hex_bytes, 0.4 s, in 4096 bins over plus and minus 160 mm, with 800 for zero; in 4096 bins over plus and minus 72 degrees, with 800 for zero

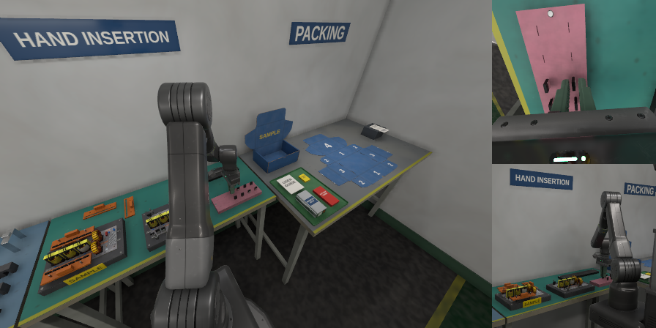R -74 652 612, 0 100 0, -51 0 86, 13. Base. Camera 701, 0 62 78, 100 0 0

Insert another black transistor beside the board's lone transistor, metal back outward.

801801804803803800FEE800800800
